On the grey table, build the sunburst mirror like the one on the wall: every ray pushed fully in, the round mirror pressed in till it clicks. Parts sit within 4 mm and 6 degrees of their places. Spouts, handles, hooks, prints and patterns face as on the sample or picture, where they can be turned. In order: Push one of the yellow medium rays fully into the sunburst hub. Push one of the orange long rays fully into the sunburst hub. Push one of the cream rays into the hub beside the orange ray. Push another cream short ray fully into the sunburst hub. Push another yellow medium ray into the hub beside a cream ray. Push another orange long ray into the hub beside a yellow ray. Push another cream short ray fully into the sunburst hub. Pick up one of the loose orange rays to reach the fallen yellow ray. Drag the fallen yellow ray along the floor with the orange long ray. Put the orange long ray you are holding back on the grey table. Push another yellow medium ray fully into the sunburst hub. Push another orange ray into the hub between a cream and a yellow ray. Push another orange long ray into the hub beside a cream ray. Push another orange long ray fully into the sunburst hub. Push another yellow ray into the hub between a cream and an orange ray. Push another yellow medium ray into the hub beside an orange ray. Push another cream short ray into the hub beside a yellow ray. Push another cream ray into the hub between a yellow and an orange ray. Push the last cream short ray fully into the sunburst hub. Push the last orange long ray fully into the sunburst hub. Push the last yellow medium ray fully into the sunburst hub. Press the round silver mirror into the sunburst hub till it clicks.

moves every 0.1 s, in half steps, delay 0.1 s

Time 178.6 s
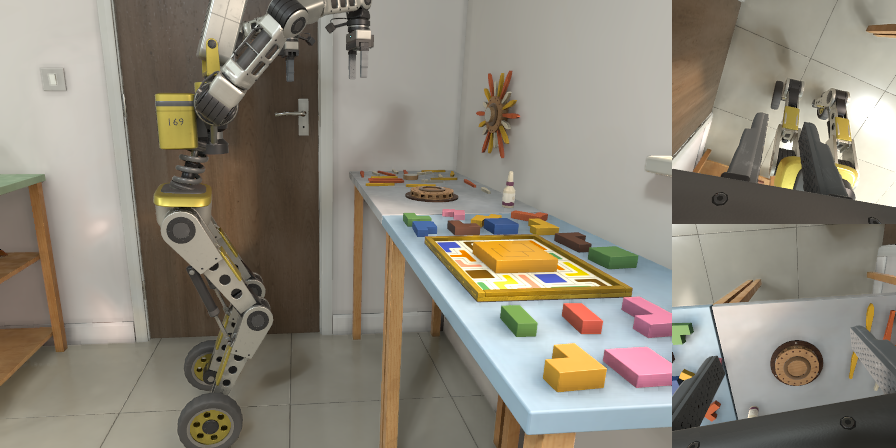C515 R517480628500600500475500597110e470444577 L458480701500600500525500403028e397442735

R500462500e500460500 L500462500e500460500
R500462500e500460500 L500462500e500460500
R500462500e500460500 L500462500e500460502
R500460500e500460500 L500460500e500460500
R500460500e500460500 L500460500e500460500
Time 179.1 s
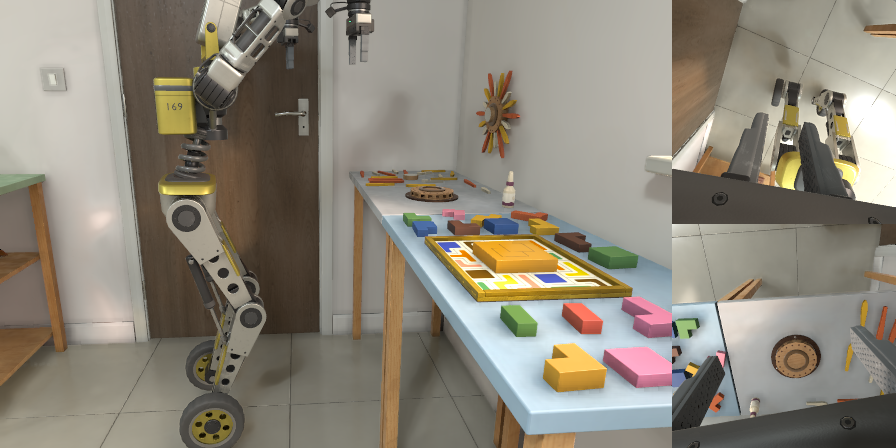C515 R517469628500600500475500597110e470433577 L458469701500600500525500403028e397431735

R500464500e500460498 L500464500e500462502
R500474500e503464494 L500474500e499464504
R500486500e503476496 L500486500e499478504
hold
R500498500
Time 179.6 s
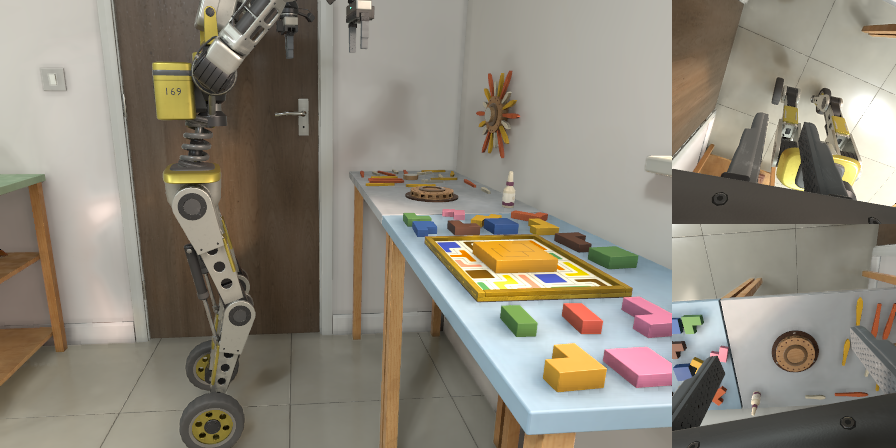C515 R517461628500600500475500597110e470423576 L458461701500600500525500403028e396422736

hold
hold
L500498500
B501500502
B508500509
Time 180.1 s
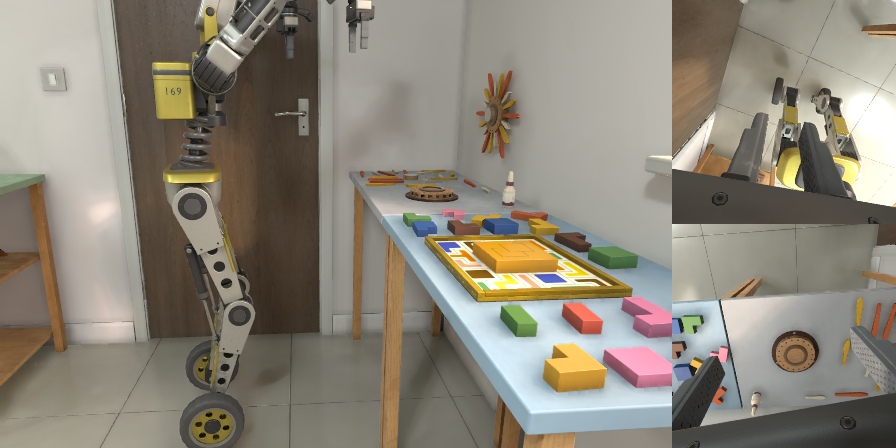C515 R517461628500600500475500597110e470423576 L458461701500600500525500403028e397422736

B520500521
B532501535
R507504505 L505502505 B543502547
B552503557
B558503564
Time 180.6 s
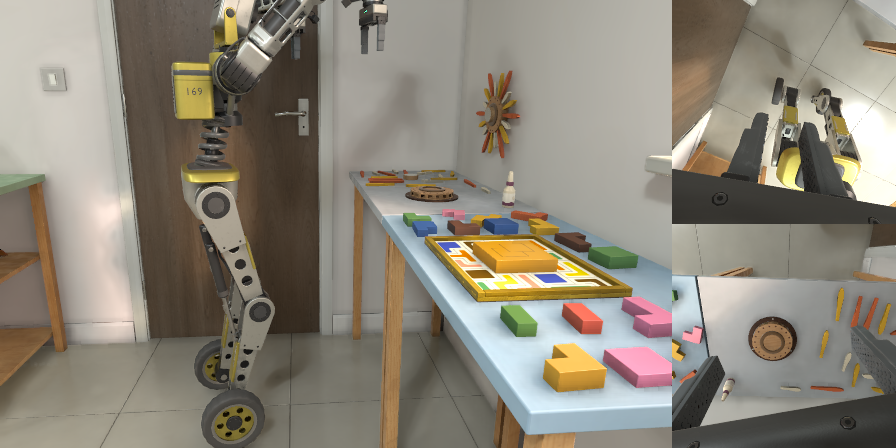C515 R531461648500600500463500593110e487423588 L463461713500600500537500407028e398422739

B562504569
R502500502 B564504571
B563504571
R498500502 B560504567
B554504560
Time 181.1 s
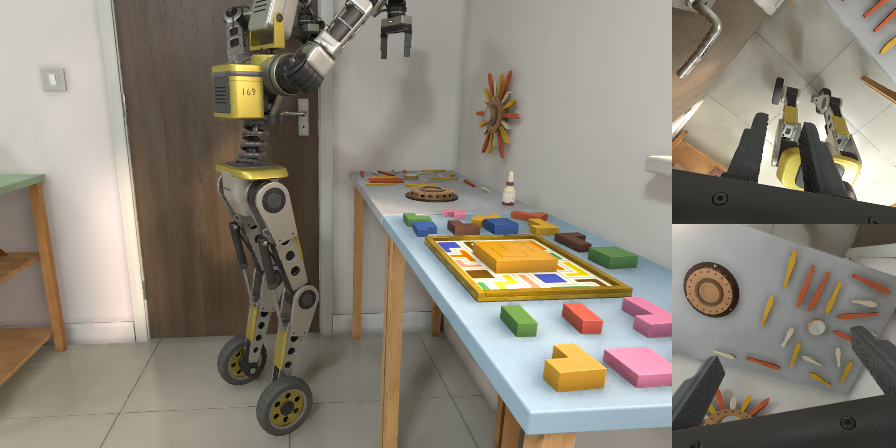C515 R554461696500600500440500580110e526423626 L471461742500600500560500420028e401422749

B546503552
B536502541
B525501529
R499498496 L499498496 B514500515
R499498494
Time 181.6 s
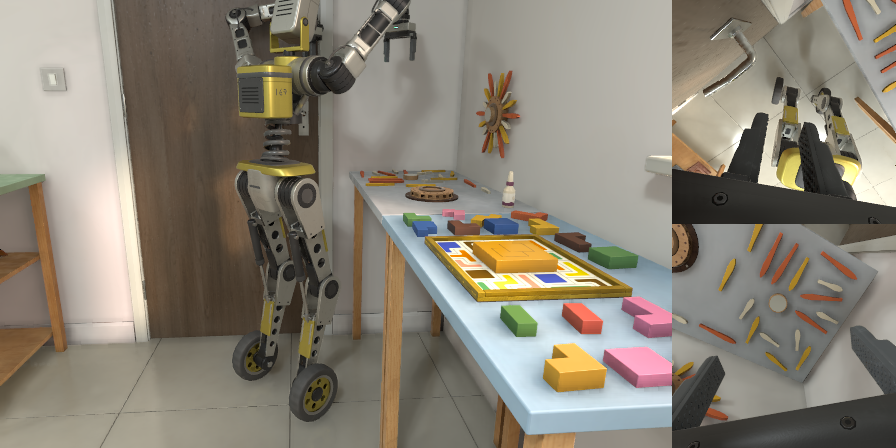C515 R560461728500600500428500570110e546423658 L472461760500600500572500430028e401422757

L501498496
hold
hold
R502500502
hold
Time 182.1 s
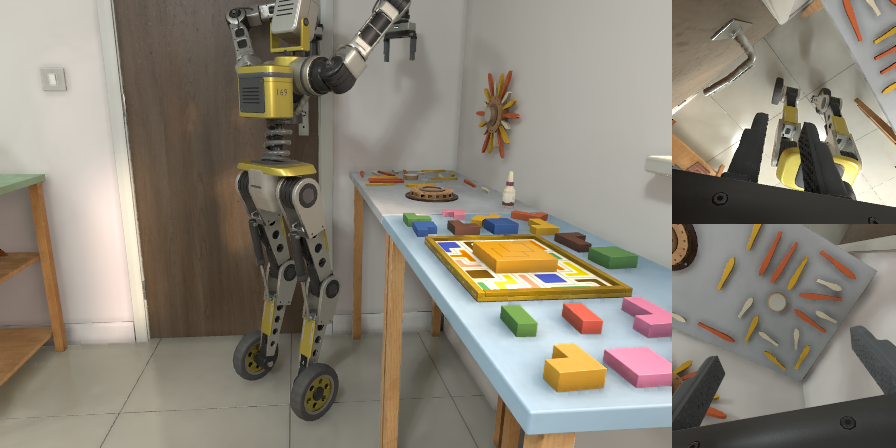C515 R560461728500600500428500570110e547423659 L472461759500600500572500430028e402422757

hold
hold
hold
R498510498500502500460
R493524491500504500460
R487548482500506500460
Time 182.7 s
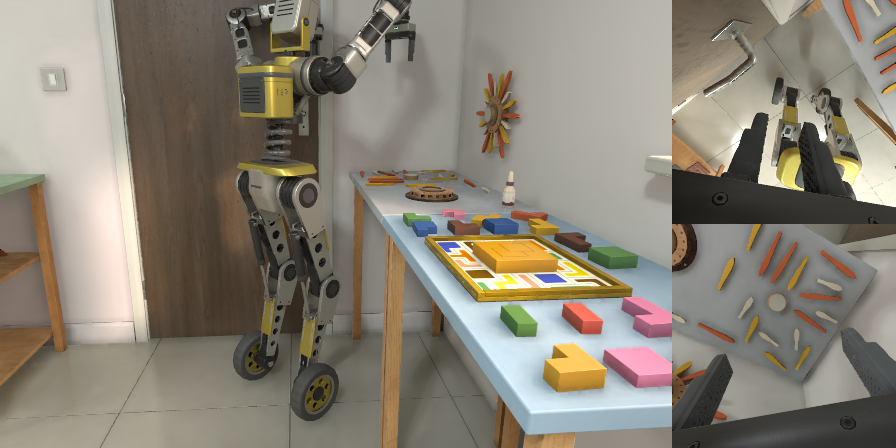C515 R560462727500600500429500570080e547423658 L472461760500600500572500430028e402422757

R482568475500510500462
R479586470500514500500e533518459
R475596467500516500500e533520461
R473600465500520500500e534524465
R473598465500522500500e533528471
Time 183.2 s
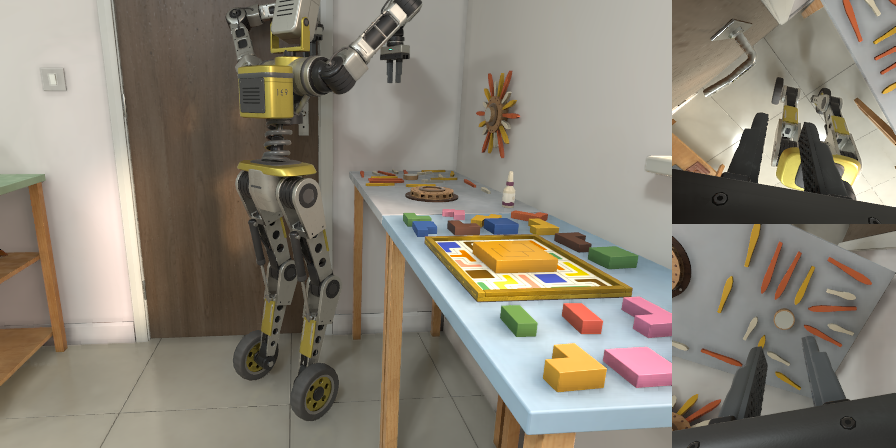C515 R555481721500600500436500577032e554426649 L472461759500600500572500430028e402422757

R473600465500522502500
R473602465500522502500e531534485
R473600465500520500500e532536489
R474600463500520500500e534544493
R474600463500522500500e535552498
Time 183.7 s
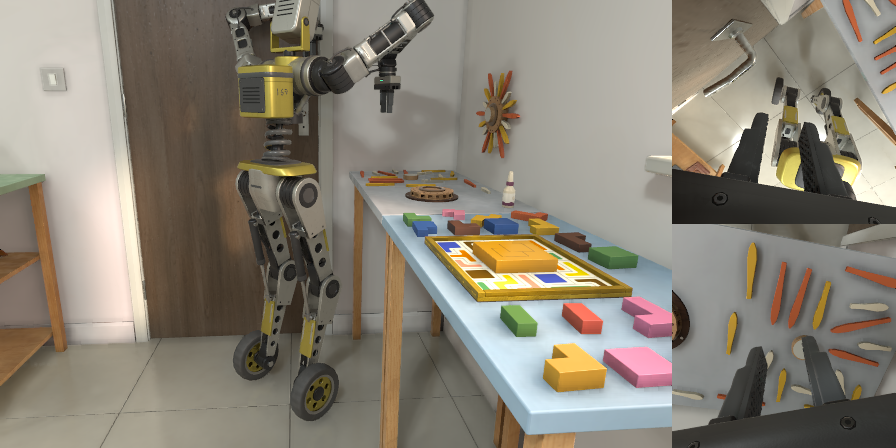C515 R547511710500600500455500589032e562434643 L472461759500600500572500430028e402422757

R473600465500522500500e532556501
R475598465500522500500e532562505
R475598465500522500500e532570505
R473600465500522500500e527570511
R473600465500522500500e525580508
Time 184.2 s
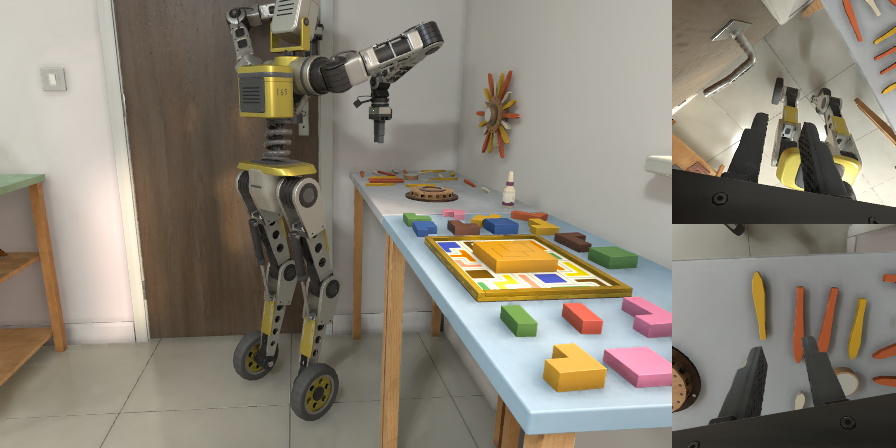C515 R541536702500600500472500596032e571450644 L472461759500600500572500430028e402422757

R475600467500518500500e524590504
R477600468500516500500e515590507
R480590472500512500500e509574506
R485574481502508500500e504570501
R491548490e502548498
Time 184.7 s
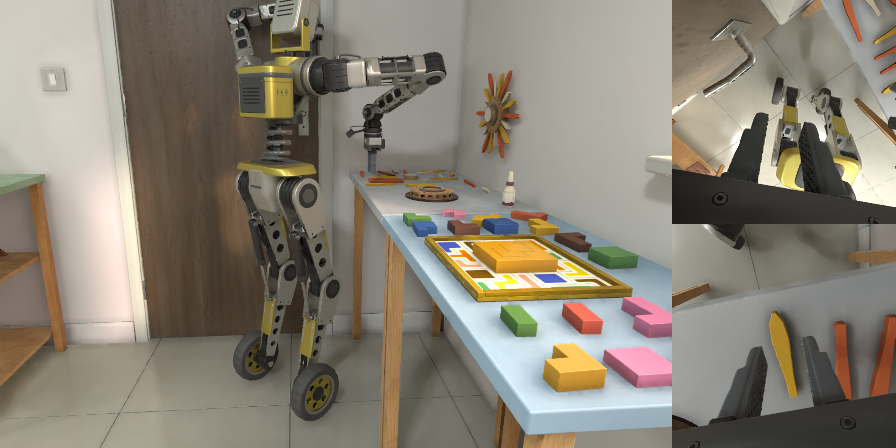C515 R534565692500600500488500599032e576473646 L472461759500600500572500430028e402422757

R499524496500502500500e500524498
R500508498
R500502500
hold
hold
R498514500
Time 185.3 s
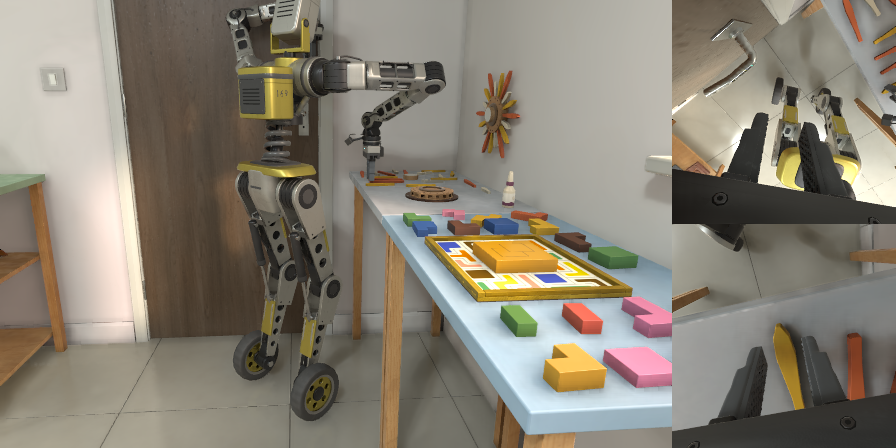C515 R533570692500600500490500599032e576480646 L472461759500600500572500430028e402422757

R496526499
R496526499
R500518500
R500508500
R500502500
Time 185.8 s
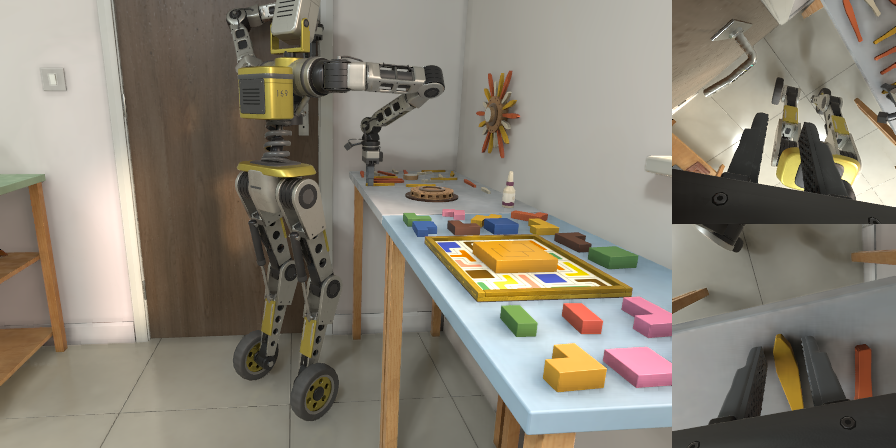C515 R532575691500600500490500599032e576483648 L472461759500600500572500430028e402422757

hold
R500500500500500500468
hold
hold
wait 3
R500498500
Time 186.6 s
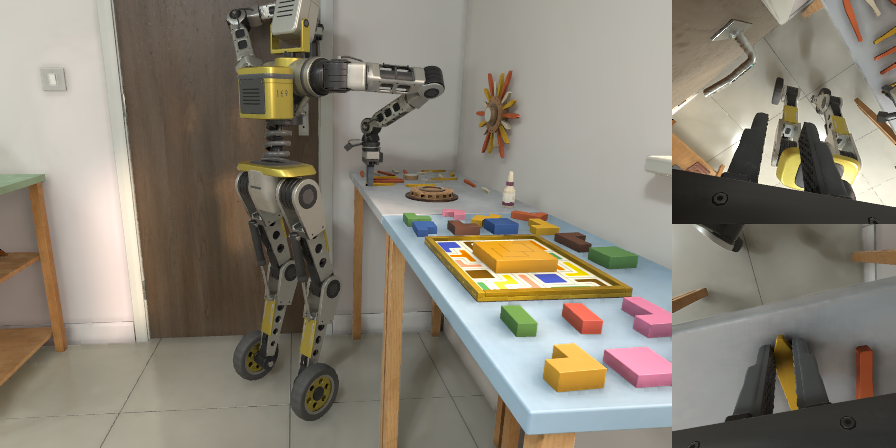C515 R532575692500600500490500599016e576483648 L472461759500600500572500430028e402422757

R500490500
R500478500
R502464498500504500500
R507456497500510500500
R511466496500518500500
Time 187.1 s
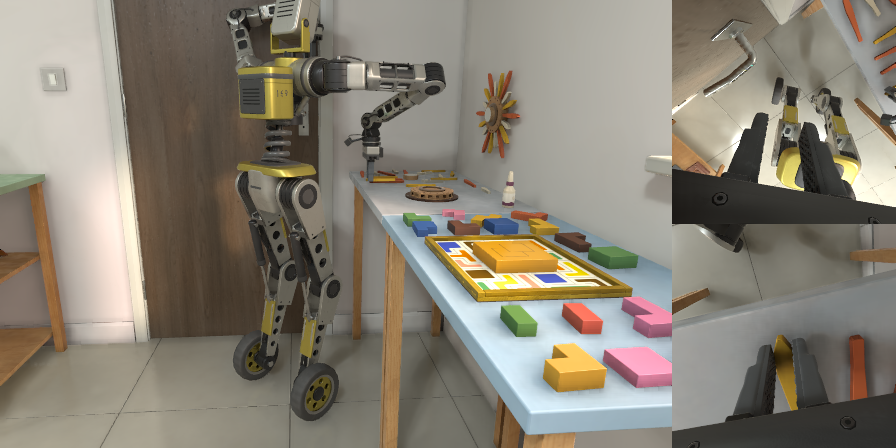C515 R533569691500600500492500600016e576481646 L472461759500600500572500430028e402422757

R517482495500526500500
R524492492500532500500
R530498489500536500500e501494472
R535500488500538500500
R537502486500538500500
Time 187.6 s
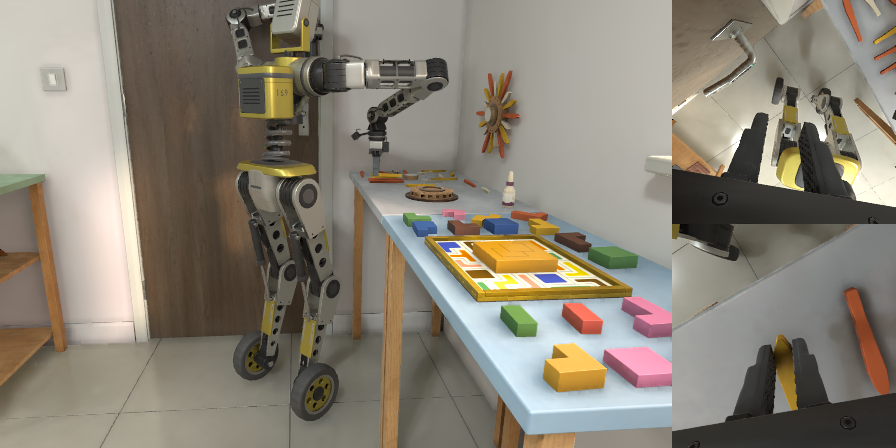C515 R539565689500600500520500598016e577478638 L472460759500600500572500430028e402422757

R537502486500538500500
R539500486500538500500
R539500486498538500500
R537500486498538498500
R537500486500538498500
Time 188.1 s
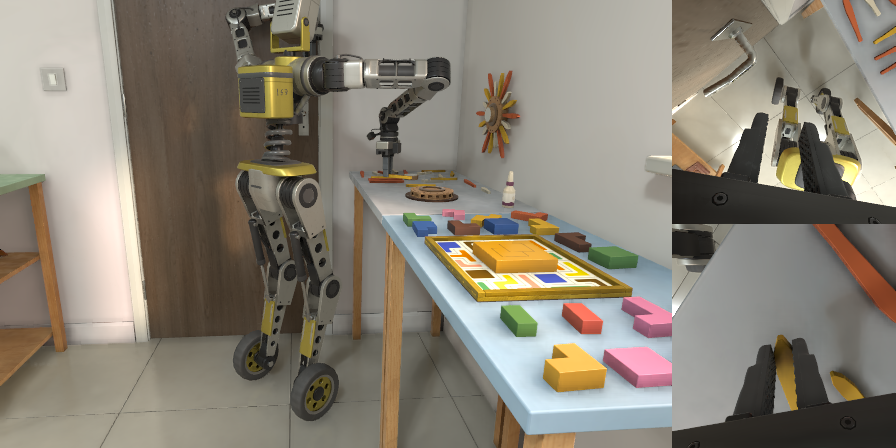C515 R549566685500600500553500584016e577478628 L472461759500600500572500430028e402422757

R539500486500538500500
R537500486500538500500
R535500488500536500500
R532502489500536500500
R526504490500534500500e498498488
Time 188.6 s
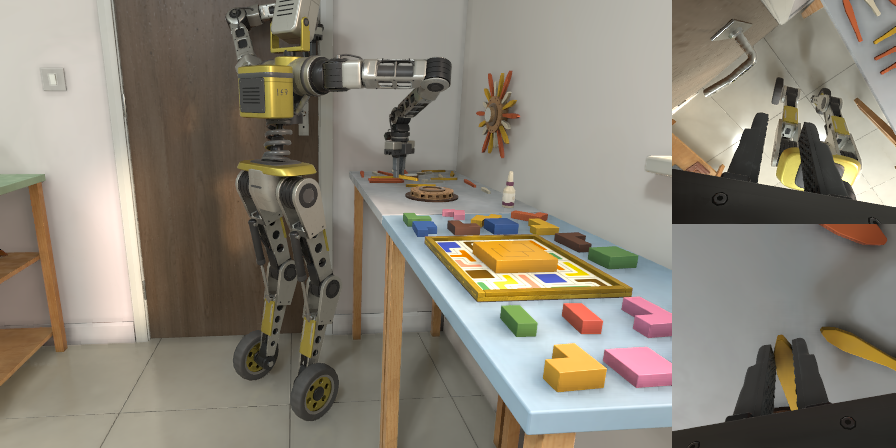C515 R559566682500600500580500561016e575479619 L472461759500600500572500430028e402422757

R519512493500530498500
R515518496500522500500
R509526497500512500500
R504526499
R500522500
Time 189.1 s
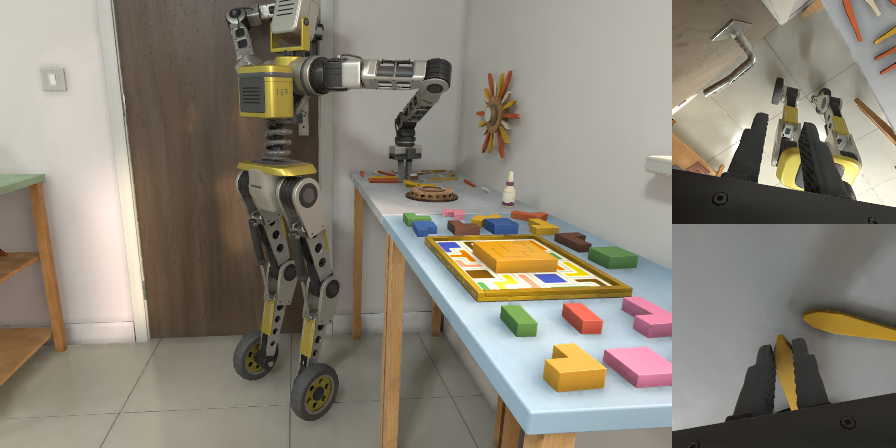C515 R563570680500600500590500543016e575480618 L472461759500600500572500430028e402422757

R500514500
R500506500500502500500
hold
hold
hold
R499500496500496500500
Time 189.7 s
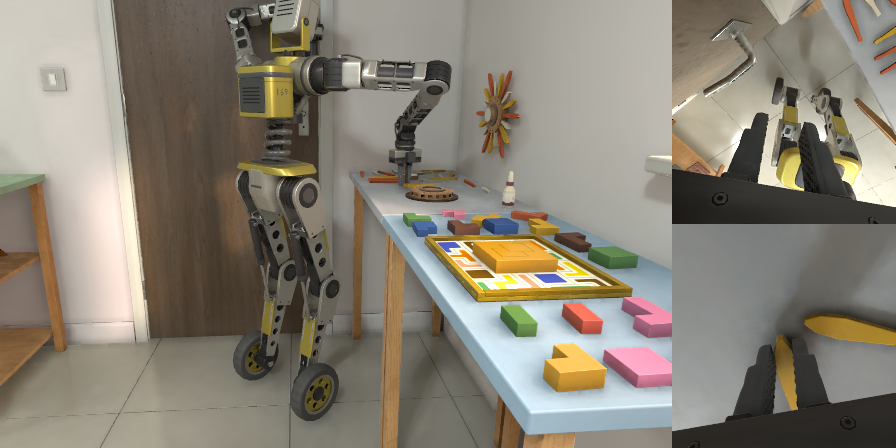C515 R563573680500600500591500542016e575481619 L472461759500600500572500430028e402422757

R499500492500494500500
R503500484
R507502481498500500500
R510502479e494506477
R510502477e492510476
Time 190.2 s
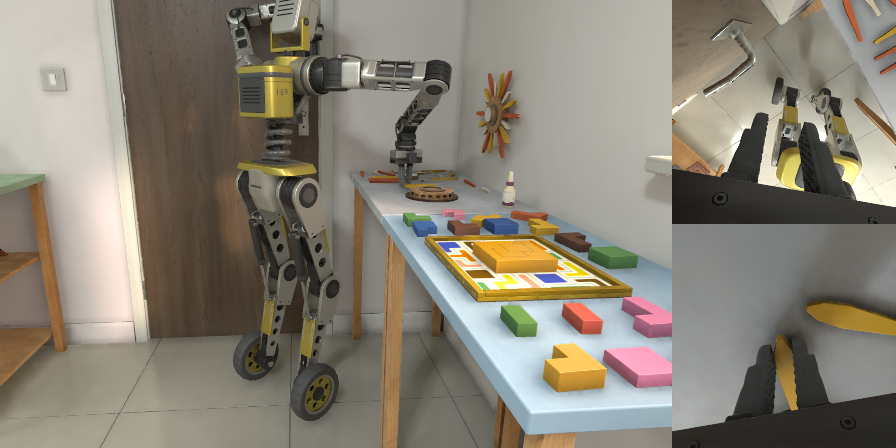C515 R564573677500600500590500544016e575481616 L472461759500600500572500430028e402422757

R513504470
R514504468494502499500
R514504468
R514504468
R514504468
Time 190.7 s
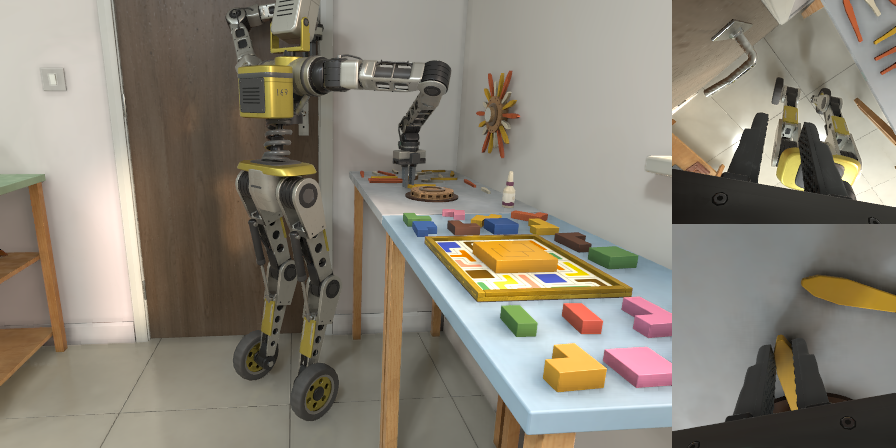C515 R566573672500600500590500544016e573482611 L472461760500600500572500430028e402422757

R514506466492502497500
R514510466490502496500
R514510466
R514510464 L505498493
hold
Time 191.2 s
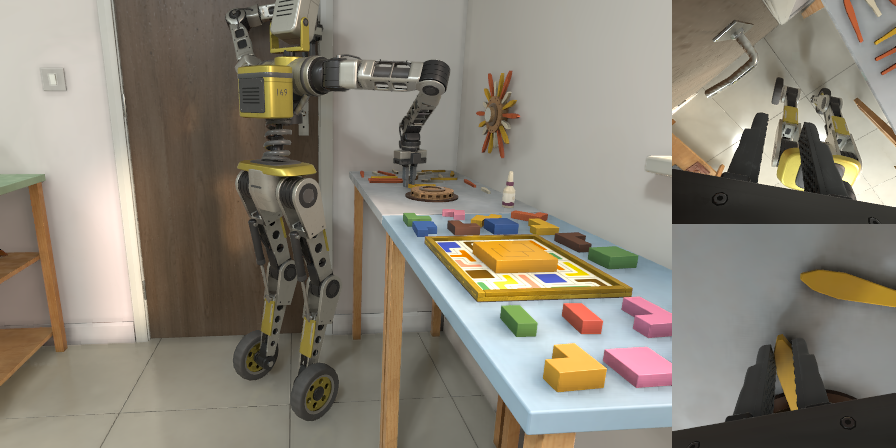C515 R566573672500600502590499544016e572482608 L472461760500600500572500430028e402422757

R514510466
R507508481492502499500 L501498494
R503504496498500500510
R502502498498500500508
hold
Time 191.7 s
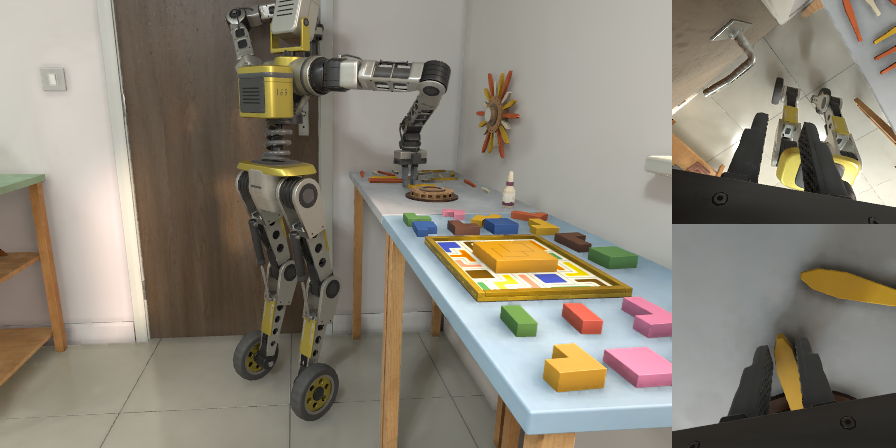C515 R566573671499600502590500544026e572482608 L472461759500600500572500430028e402422757

L500500502
R497498504 L497500504
R498490502
R500480502 L502500498
R496472510500502500500
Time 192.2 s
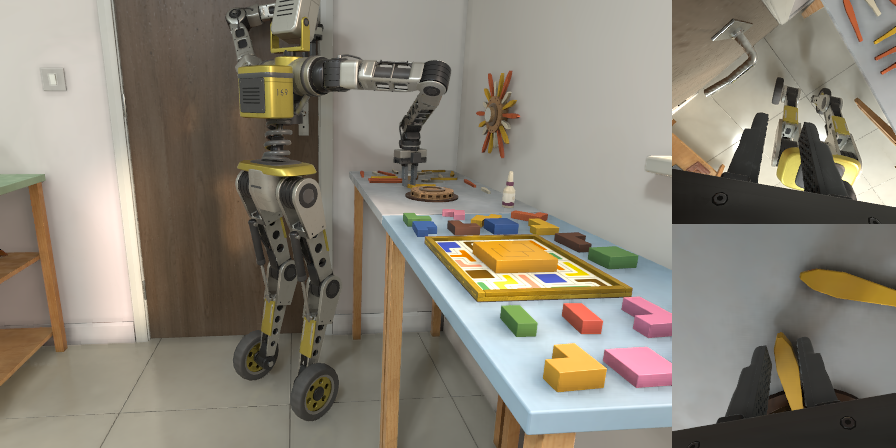C515 R566571672500600501590500544024e572482608 L472461760500600500572500430028e402422757

R490468525502504500508
R482476550502504500500
R471488574502506500500
R464496591502510500500e524498595
R461500599504514501500
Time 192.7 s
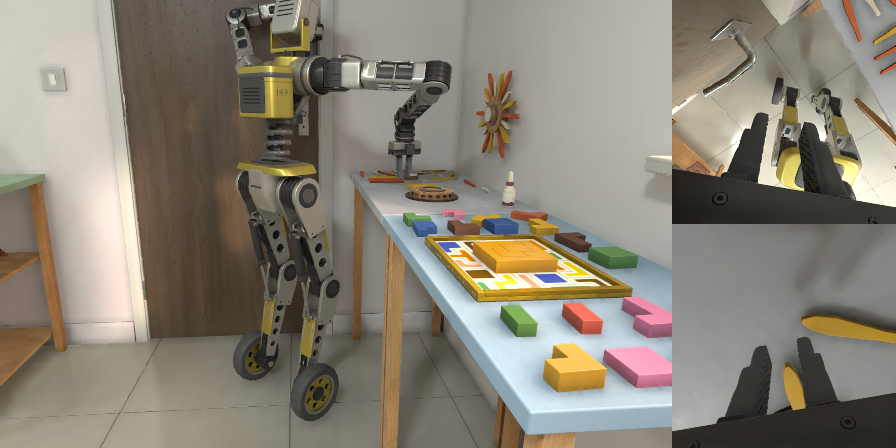C515 R561566685500600503592499540032e574481616 L472461759500600500572500430028e402422757

R460500603504516501500
R458500603506516501500
R458500603506516501500
R460500603506518501500
R460500605506518501500
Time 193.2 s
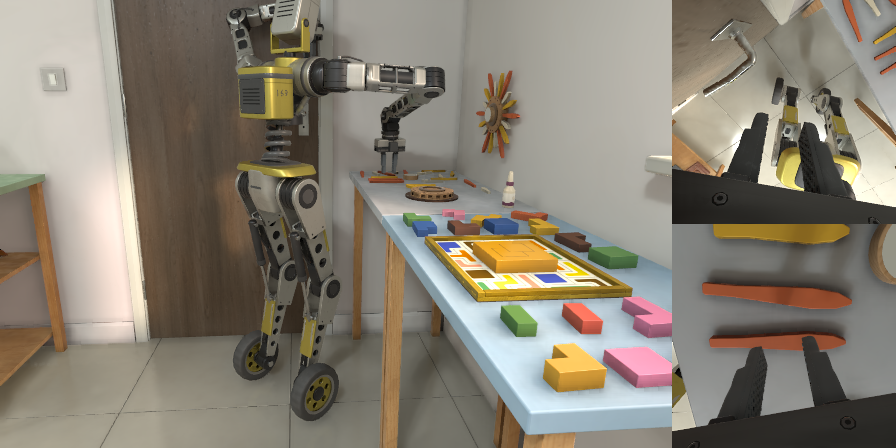C515 R551566713500600507597499526032e576483644 L472461759500600500572500430028e402422757

R460500605506516501500e472508593
R460500603506516501500
R460498603506516501500
R460500603506516501500
R460500603506516501500
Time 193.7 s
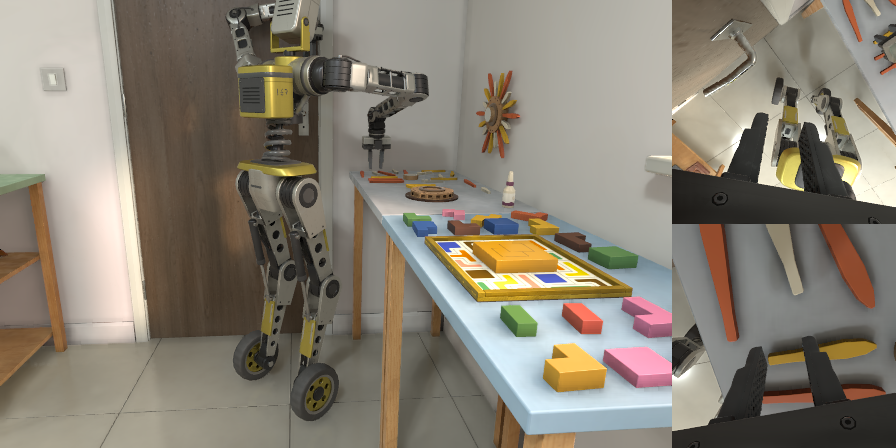C515 R540566741500599511599499510032e568487670 L472461759500600500572500430028e402422757

R461504601506514501500
R461508597506510501500
R470514580504508501500
R478518559504506501500
R490516535 L500500500
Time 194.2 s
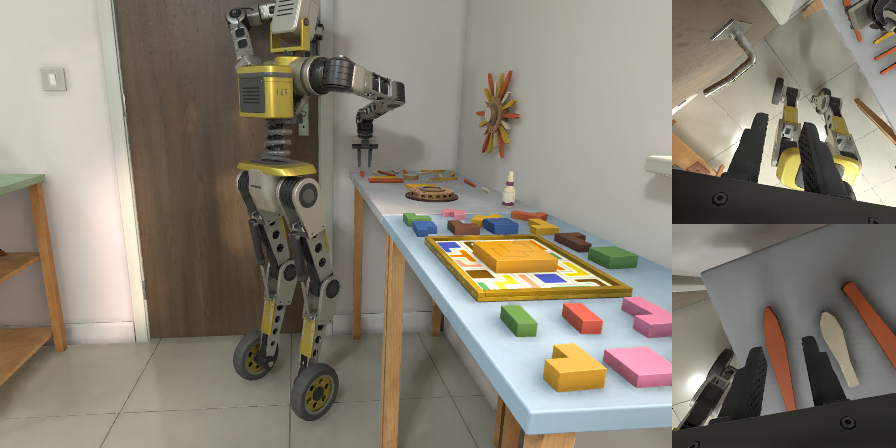C515 R530568766500599514600500499032e551492690 L472461759500600500572500430028e402422757

R498510514
R501504504
hold
hold
R498514498494502499500
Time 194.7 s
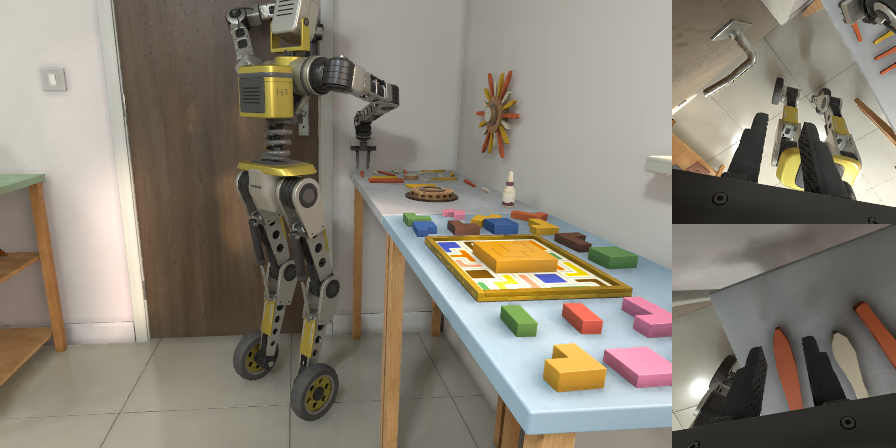C515 R529570769500599516600500498032e546495694 L472461759500600500572500430028e402422757

R495526495490502500500
R494526497
R498518498496500499500
hold
R500504500
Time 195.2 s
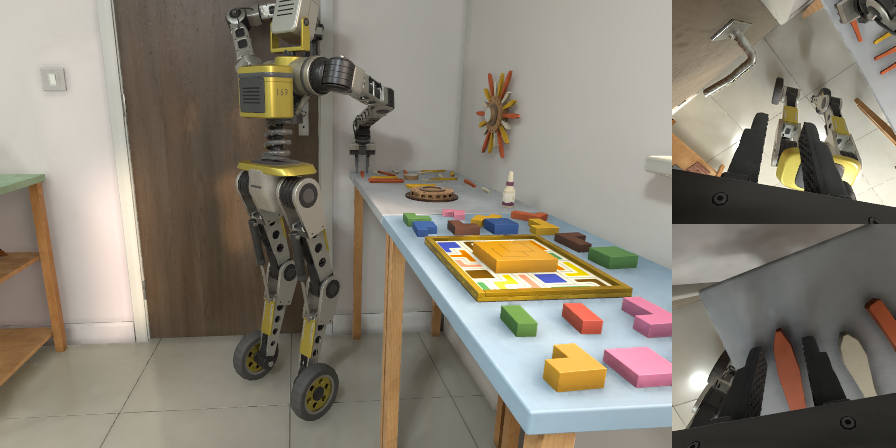C515 R528575769500599510600500498032e542497696 L472461759500600500572500430028e402422757

hold
R500500500500500500468
hold
hold
hold
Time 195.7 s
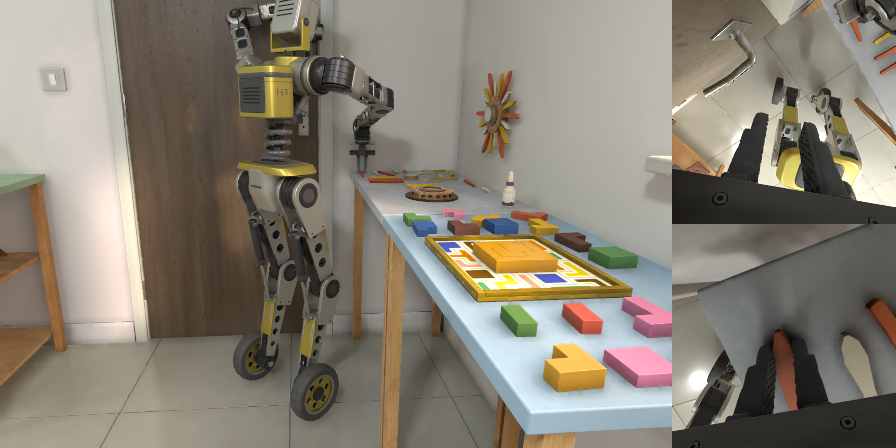C515 R528575769500599510600500498016e542498696 L472461759500600500572500430028e402422757

R500494500
R500484500
R505472495
R511458484500504500500
R522458465500510502500
R538474444498516502500
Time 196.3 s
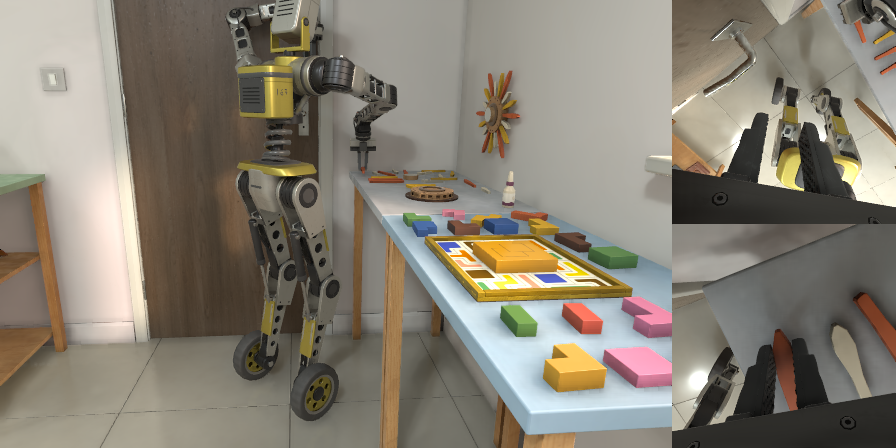C515 R529569767501599510600500496016e546494694 L472461760500600500572500430028e402422757

R551490425498524502500
R557496412498530502500 L500500500
R560500407498534502500
R560500409496536501500e556480418
R560500409496538501500
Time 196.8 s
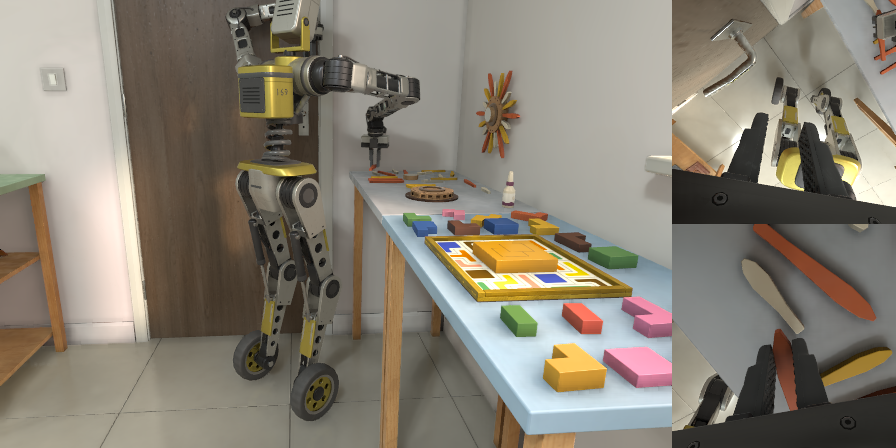C515 R543565747502600509596501473016e564489676 L472461759500600500572500430028e402422757

R560500407496538501500
R562502407498536502500
R562502409498536502500
R560500409498538502500
R560500409498538500500
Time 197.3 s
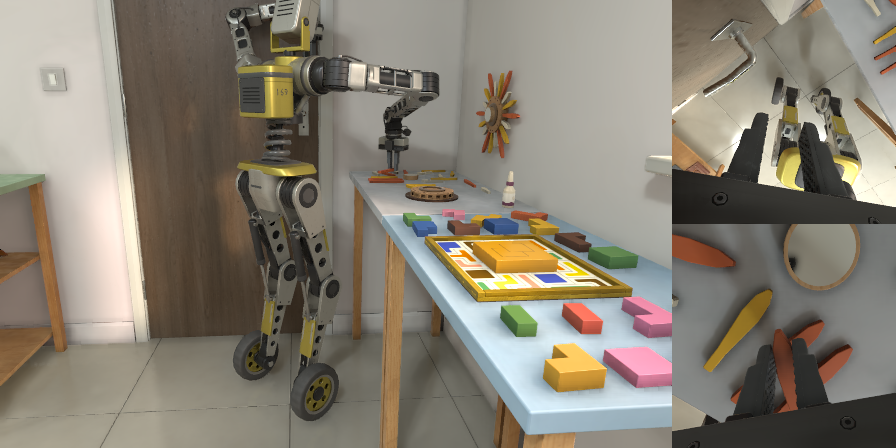C515 R559566721503600506581501441016e575486652 L472461759500600500572500430028e402422757

R560500407498538500500
R560500407498538500500e502486413
R560500409498538500500
R562500409498536500500
R562500407498536500500
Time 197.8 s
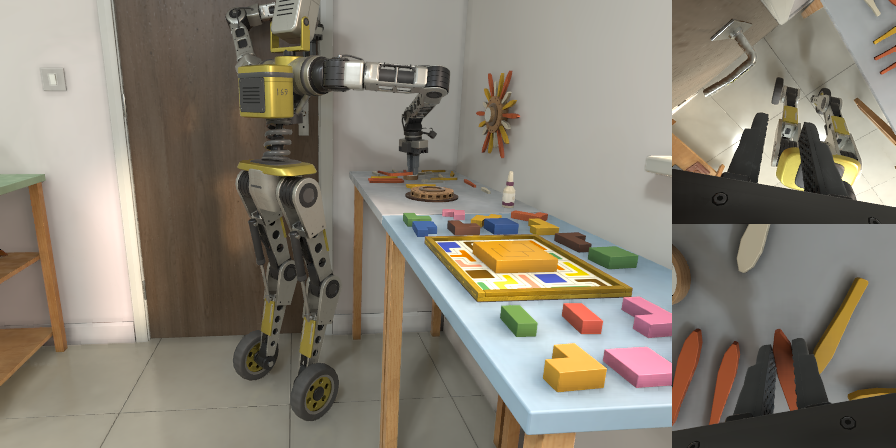C515 R576565696505600504555501416016e576483627 L472461759500600500572500430028e402421757

R560500407498538500500
R560500409498538498500
R562500409498538498500
R562500409498538498500
R560502407498538498500
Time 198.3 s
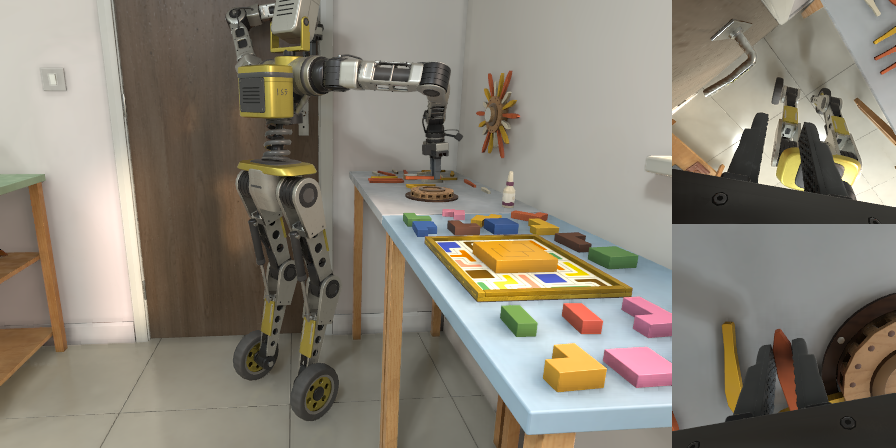C515 R592565671506600501522500402016e571482606 L472461759500600500572500430028e402422757

R560500407498538498500
R562500409500536498500
R562500409500536498500
R560500409500538498500
R560500409499536496500
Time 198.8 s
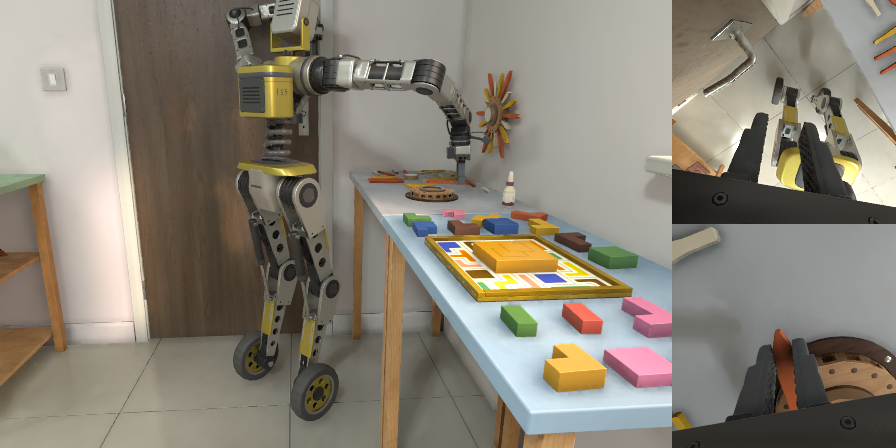C515 R609566645508600498487499401016e564481594 L472461759500600500572500430028e402422757

R560502409499532496500
R554508420500526498500
R543514436500518498500
R527522458498512498500
R514528478
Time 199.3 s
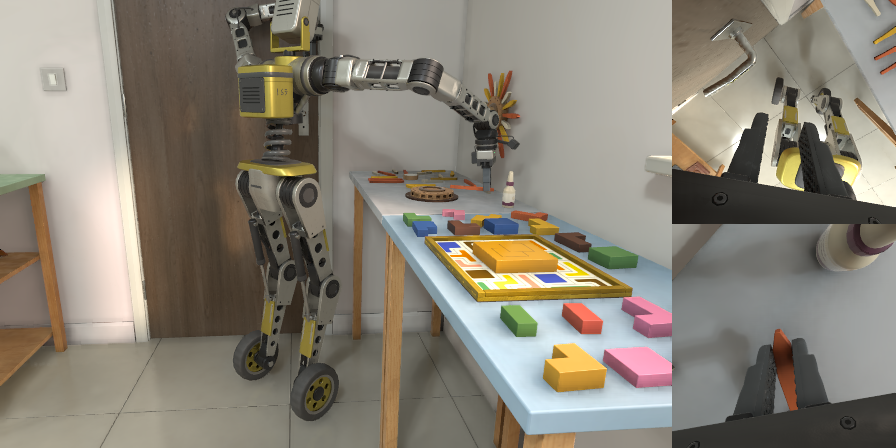C515 R623567623509600496460500408016e562481591 L472461759500600500572500430028e402422757

R506526491
R502518498
R500510502
hold
hold
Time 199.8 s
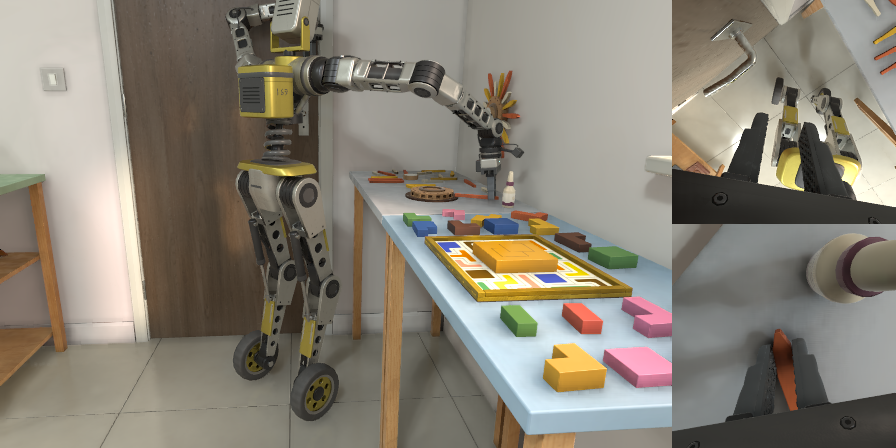C515 R625573620509599495458500409016e564483594 L472461759500600500572500430028e402422757

hold
R498498500502502500500
R494498501
R489500506500502500500
R482502509
R480502511500500502500
